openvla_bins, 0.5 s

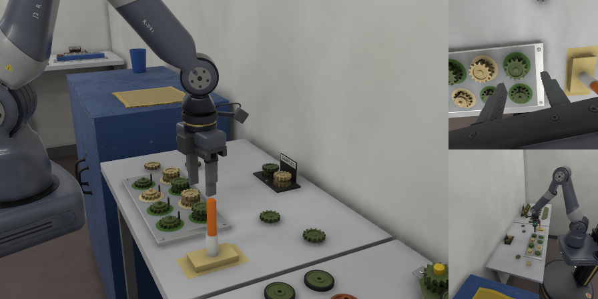R -45 70 888, 1 93 36, 58 29 -76, 54. Base. Camera 1275, -1 -93 -36

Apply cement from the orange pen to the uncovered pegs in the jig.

138 91 48 128 150 137 126 128 128 128
